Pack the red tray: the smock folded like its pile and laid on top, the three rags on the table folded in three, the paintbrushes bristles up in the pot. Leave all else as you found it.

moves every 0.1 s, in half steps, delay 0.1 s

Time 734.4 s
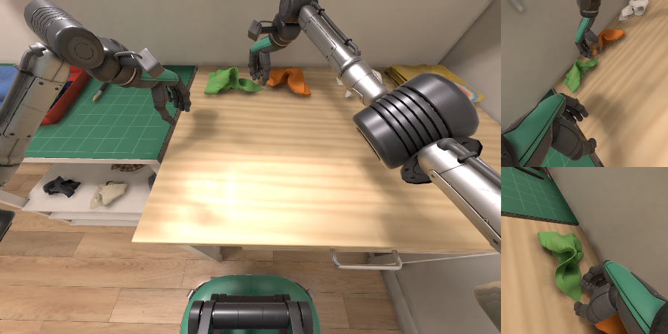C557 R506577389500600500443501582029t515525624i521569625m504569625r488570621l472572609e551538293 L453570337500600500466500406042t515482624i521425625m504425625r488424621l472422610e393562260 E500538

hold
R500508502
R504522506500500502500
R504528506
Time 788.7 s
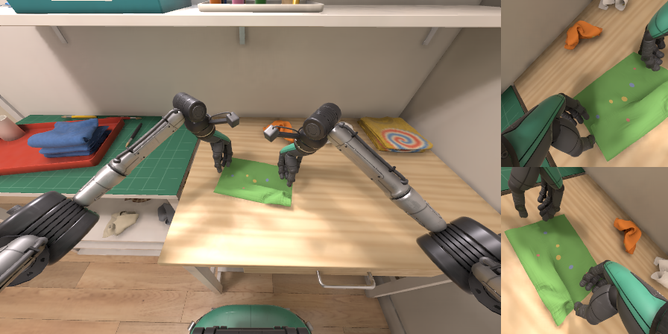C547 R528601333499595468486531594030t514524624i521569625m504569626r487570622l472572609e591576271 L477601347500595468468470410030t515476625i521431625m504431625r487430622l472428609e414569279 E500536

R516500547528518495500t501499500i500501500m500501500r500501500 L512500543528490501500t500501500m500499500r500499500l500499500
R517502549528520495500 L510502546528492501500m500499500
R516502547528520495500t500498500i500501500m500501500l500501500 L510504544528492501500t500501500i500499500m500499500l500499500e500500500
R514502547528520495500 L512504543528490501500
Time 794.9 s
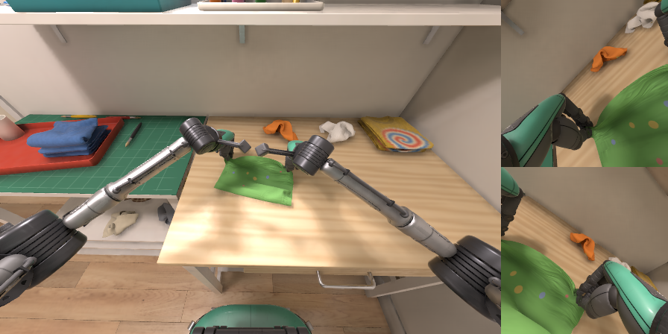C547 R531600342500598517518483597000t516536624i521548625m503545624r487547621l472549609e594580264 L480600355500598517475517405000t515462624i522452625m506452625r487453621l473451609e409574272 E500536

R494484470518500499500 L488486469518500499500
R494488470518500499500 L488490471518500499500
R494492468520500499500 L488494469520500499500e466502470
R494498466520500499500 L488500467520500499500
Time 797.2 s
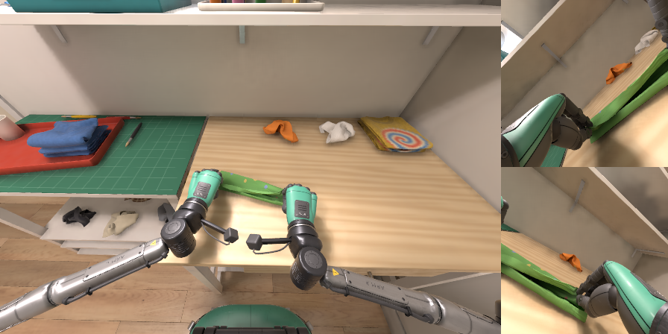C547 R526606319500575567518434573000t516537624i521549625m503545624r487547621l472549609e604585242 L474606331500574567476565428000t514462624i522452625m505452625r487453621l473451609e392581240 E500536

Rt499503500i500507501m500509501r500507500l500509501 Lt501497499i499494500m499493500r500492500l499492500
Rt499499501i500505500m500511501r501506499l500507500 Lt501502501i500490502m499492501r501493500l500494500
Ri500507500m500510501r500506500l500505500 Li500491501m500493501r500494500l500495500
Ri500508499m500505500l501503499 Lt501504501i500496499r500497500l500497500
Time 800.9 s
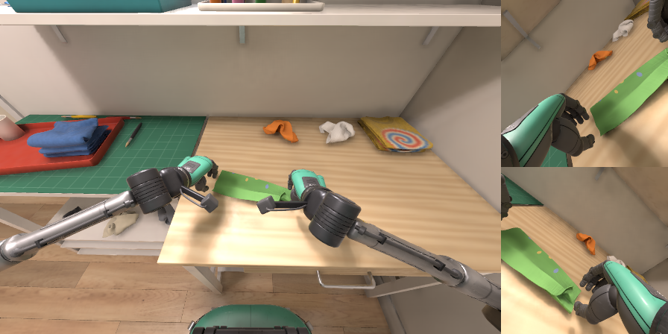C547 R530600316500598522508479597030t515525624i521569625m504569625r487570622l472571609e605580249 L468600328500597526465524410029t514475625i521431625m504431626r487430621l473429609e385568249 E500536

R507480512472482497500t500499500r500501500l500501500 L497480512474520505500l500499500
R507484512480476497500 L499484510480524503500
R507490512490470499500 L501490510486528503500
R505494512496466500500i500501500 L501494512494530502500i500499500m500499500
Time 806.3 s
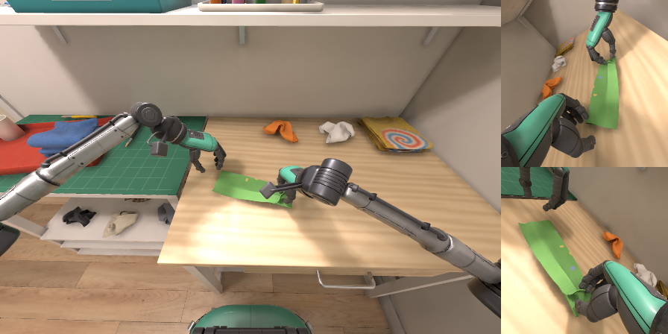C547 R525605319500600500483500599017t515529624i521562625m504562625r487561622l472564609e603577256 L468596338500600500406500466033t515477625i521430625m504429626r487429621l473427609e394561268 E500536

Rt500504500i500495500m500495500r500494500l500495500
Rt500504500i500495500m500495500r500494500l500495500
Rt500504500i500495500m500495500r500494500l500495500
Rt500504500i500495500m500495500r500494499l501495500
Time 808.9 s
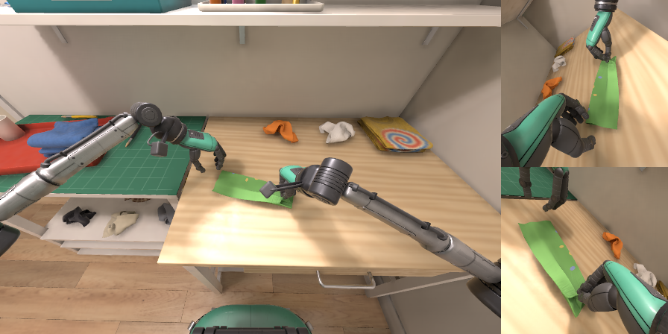C547 R525605319500600500483500599000t514543624i520550626m504546625r487547621l472549609e603577256 L468596338500600500406500466033t515477625i521430625m504429626r487429621l473427609e394561268 E500536

R505500472508500500500
R503502474508500500500
R503508476
R501510478504500500500
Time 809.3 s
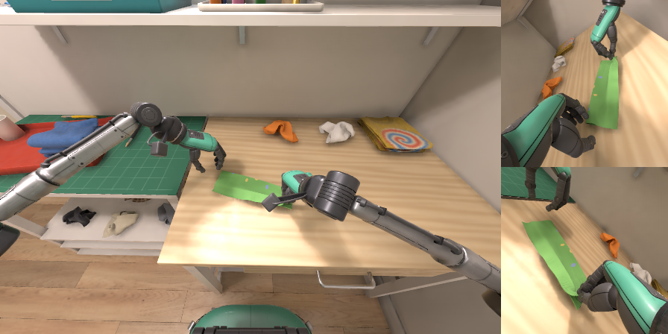C547 R526605314500600506484494598000t514543624i520550626m504546625r487547621l472549609e607577251 L468596338500600500406500466033t515477625i521430625m504429626r487429621l473427609e394561268 E500536

R503514478
R503514478504500500500
R501510486
hold
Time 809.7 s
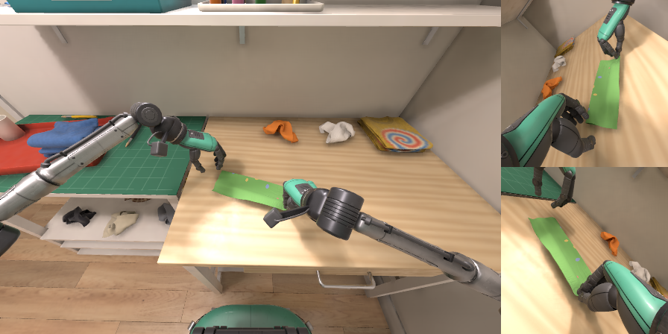C547 R527608310500600508484492598000t514543624i520550626m504546625r487547621l472549609e609577248 L468596338500600500406500466033t515477625i521430625m504429626r487429621l473427609e394561268 E500536

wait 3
Rt505529485i499482492m501493496
Rt503518491i500492497m500501498r500505501l499505501
Rt502498498i501505499m500512500r499514501l498513501
Rt501485501i500513501m500516501r500516500l500517500
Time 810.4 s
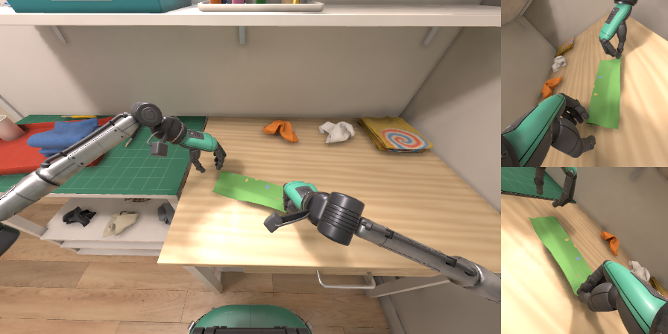C547 R527608309500600508484492598000t514544624i521551626m504548625r487550622l472552610e609577248 L468596338500600500406500466033t515477625i521430625m504429626r487429621l473427609e394561268 E500536

Rt501482501i500516500m500512501r501510500
Rt501484501i500513499m500510500r501507500
Rt500494500i500505499m500505500l501503500
Rt500499500
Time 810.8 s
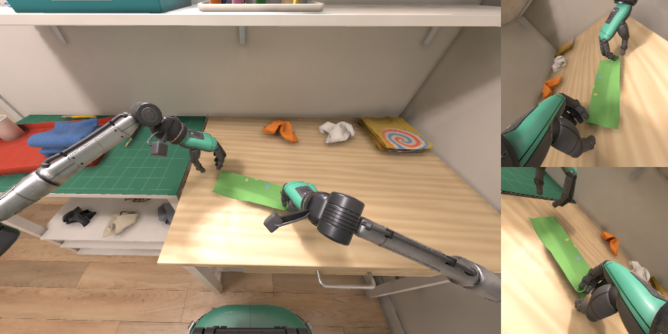C547 R527608309500600509484492598021t515528624i521565625m504562625r487564622l472566609e609577248 L468596338500600500406500466033t515477625i521430625m504429626r487429621l473427609e394561268 E500536

Rt500502500
Ri500499500
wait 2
R500488498 L508500492500486500500t500501500i500499500m500499500r500499500
R500478498 L513500485500470500500l500499500
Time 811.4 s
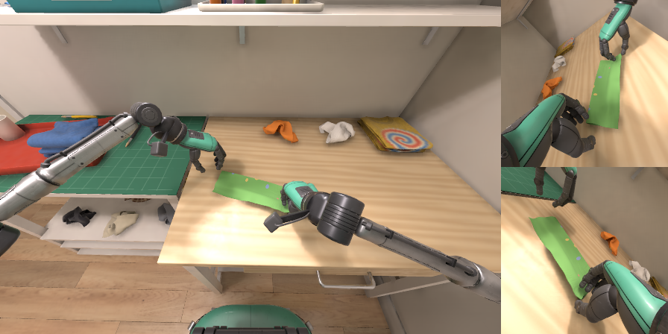C547 R527608309500600509484492598023t515528624i521566625m504565625r487566622l473568610e609577248 L468596338500600500406500466033t515477625i521430625m504429626r487429621l473427609e394561268 E500536

R500474500 L517500481500464500500
R498476502t500499500i500501500m500502500r500502500l500502500 L517500479500464500500t500501500i500499500m500499500l500499500
R494480506498502500500 L519504479500464500500
R491484512496504500500t500497500i500503500m500503500r500503500l500504500 L521508477500464500500t500501500i500499500r500499500l500499500
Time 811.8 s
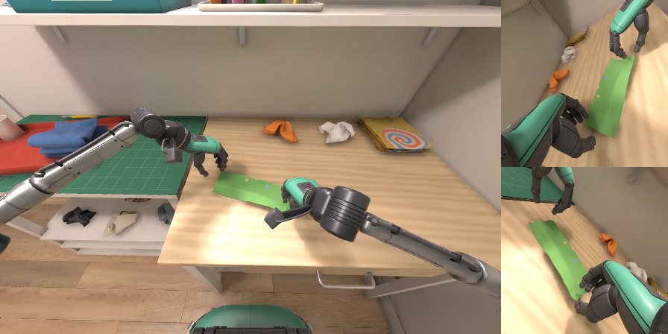C547 R526603309500600509484492598024t515527624i521566625m504566625r487567622l473569610e608577250 L471596335500600500418500442035t515478624i521428625m504428626r487428622l472426609e391562265 E500536

R483490519494506500500t500495500i500505500m500504500r500504500l500505500 L521512475500464500500
R479494525492510500500t500497500i500503500m500503500r500502500l500503500 L521516475500464500500t500501500i500499500m500499500l500499500
R475496527490512503500t500494500i500506500m500506500r500506500l500506500e458514544 L523518473500464500500
R475498527490512503500t500495500m500505500 L523518475500466500500
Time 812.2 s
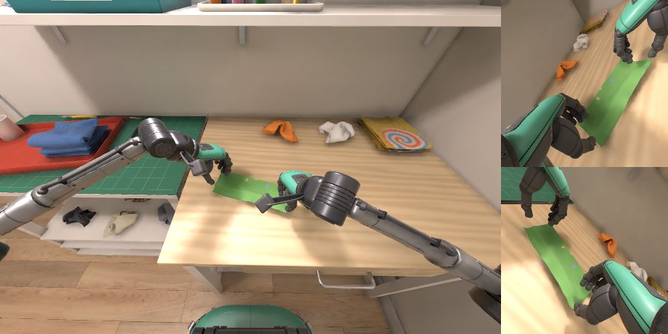C547 R522601313500600503489497599032t515523624i521571625m504570625r487571622l473573610e600580258 L476599330500600500436500423037t515479624i521427625m504427626r487427622l472425609e392565264 E500536

R483498517 L515510483500478500500
hold
hold
hold
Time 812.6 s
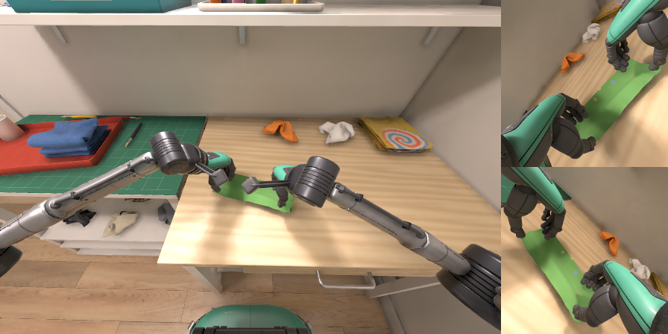C547 R519601316500600500493500600041t515519624i521575625m504575625r487575622l473578610e596581261 L479601327500600500447500415037t515479624i521427625m504427626r487427622l472425609e394567264 E500536

L500500500
R500502500t500501500i500501500r500499500l500499500 L500502500i500501500
R500514498i500499500m500499500 L502514498
R502528494t500502500i500498500m500498500r500498500 L502528494t500499500m500501500l500501500
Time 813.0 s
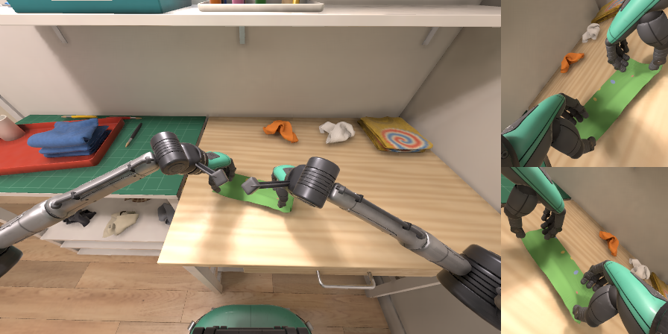C547 R519602316500600500493500600041t515519624i521575625m504575625r487575622l473577610e596581260 L479602327500600500447500415037t515479624i521428625m504427626r487427622l472425609e394567263 E500536

R502536492t500504500i500499500m500499500l500499500 L504536492
R502536494t500501500i500499500m500499500l500500499 L502534494
R500528496l500499500 L502528496
R500522498 L500522498
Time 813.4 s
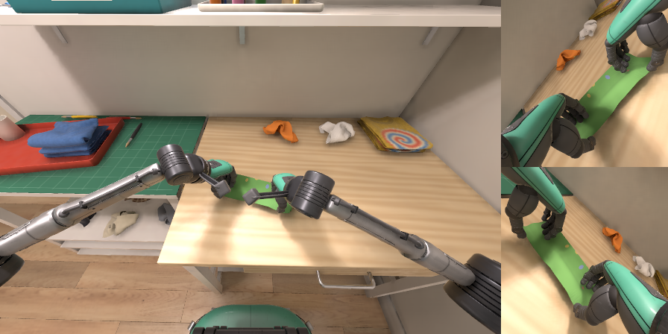C547 R520609314500600500493500600037t515521624i521573625m504573625r487574622l473576609e598583257 L479609326500600500447500415036t515478624i521428625m504428626r487427622l472426609e394569262 E500536

R500516500l500499500 L500518498
R502514500 L500516498
R500510498
L500514498
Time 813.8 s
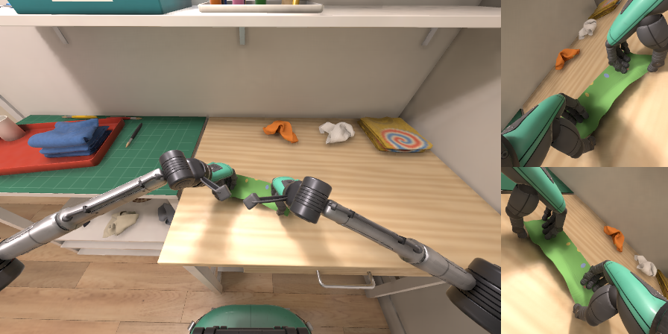C547 R520611315500600501493499600037t515521624i521573625m504573625r487573622l473575609e598583256 L480611326500600502447502415035t515478624i521428625m504429625r487427622l472426609e394570261 E500536

Ri500500501 Lm501499500
hold
Rt500499500 Lm501498501
Rt500503500i500497500m500497500r500495500l500496500 Lt500496500i500503501m500503501r500504500l500503500
Rt500504500i500494500m500496500r500494500l500495500 Lt500495500m500504501r500505500l500504500
Rt500504500m500496500r500494500l500495500 Lt500495500i500504500m500504500r500505500l500505500
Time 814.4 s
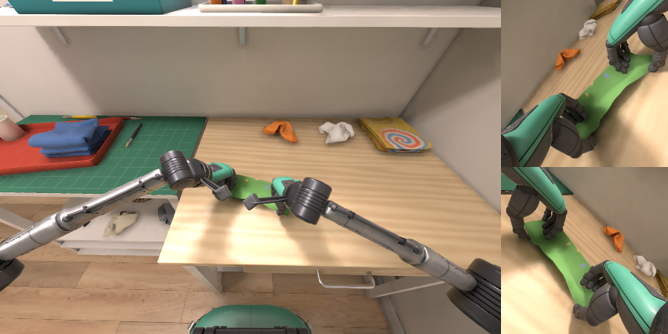C547 R520611315500600501493499600037t515521624i521573626m504573625r487572622l473575609e598583256 L480611326501600502447502415034t515478624i521429625m504429625r487428622l472426609e394570261 E500536

Rt500504500i500494500m500496500r500494500l500495500 Lt500495500i500506500m500505500r500505500l500505500
Rt500504500i500499499m500496500r500494500l500495500 Lt500496500i500506500m500505500r500505500l500505500
Rm500496500r500494500l500495500 Lt500496500i500501500m500505500r500505500l500506500
R502510498t500504500m500496500r500494500l500495500 Lt500496500m500505500r500505500l500506500
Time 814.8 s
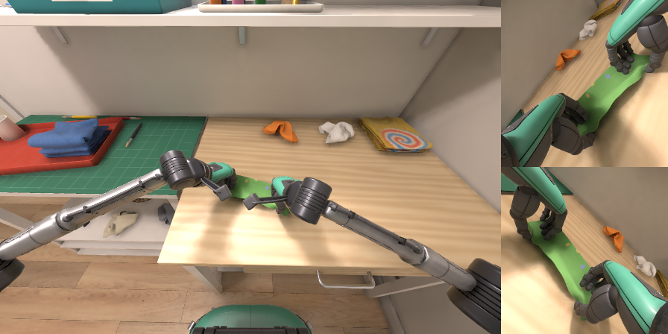C547 R520611315500600502493498600028t515526624i521569626m504568625r487564622l473568609e598583256 L480611326501600502447502415023t515471624i521432626m504434625r487435622l472433609e394570261 E500536

Rt500504500i500501500m500496500r500494500l500495500 Lt500496500m500505500r500505500l500506500
Rt500504500i500502501m500501501r500494500l500495500 Lt500495500m500505500r500505500l500506500
Rt500505500r500494499l500495500 Lt500495500m499500500r500505500l500506500
Rt500505500r500494499l500495500 Lt500495500m500499500r500505500l500506500
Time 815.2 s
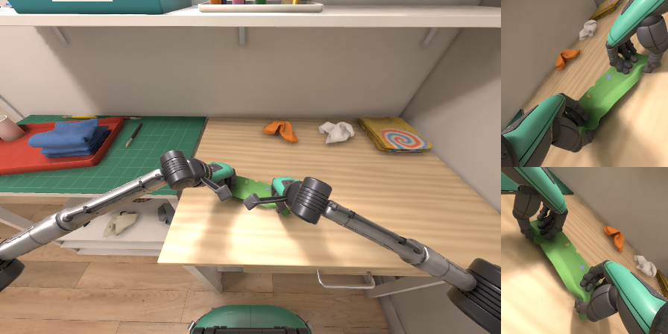C547 R520611315500600501493499600024t515529625i521569625m504566625r487557622l472561609e598583256 L480611326501600502447502416017t515467625i520433625m504438625r487441622l472440610e394570261 E500536

Rt500505500r500494500l500495500 Lt500494500r500505500l501506500
Rt500505500r500495500l500495500 Lt500494499r500506500l501506500
Rt500505499r500496500l500495500 Lt500494499r500506500l501505500
Rt500505499l500495500 Lt500493500r500506500
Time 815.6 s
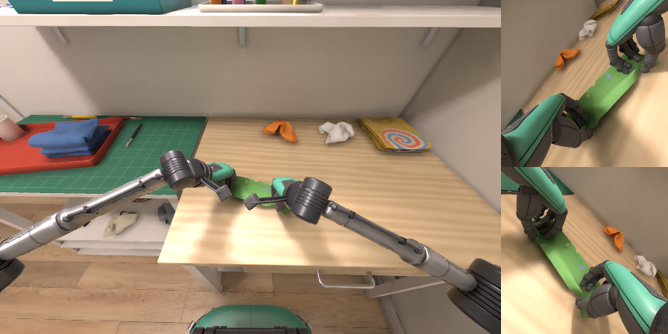C547 R520611315500600501493499600019t515534625i521569625m504567625r487550622l472555609e598583256 L480611326501600502446502416013t515462625i520432625m504437625r487447622l472448610e394570262 E500536

Rt500505500l500495500
Lt501495500
Rt500504500 Lt501492496i501504499m500502499r501488500l499493500
Rt499506500 Lt502479491i500512497m500507498r500489500l500489500
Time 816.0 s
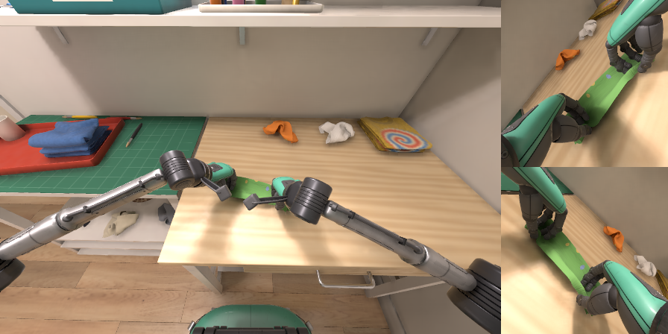C547 R520611315500600501493499600014t516539625i521569625m504567625r487548622l472549609e598583256 L480611326501600502447502416007t515456625i520432625m504436625r487453622l473451610e394570261 E500536

Lt504471486i500518495m500510497
Rt499506499 Lt505473487i499518495
Ri500499500m500499500r500511500l500507500
Rt501515493i500492498m500496499r500515500l501516500
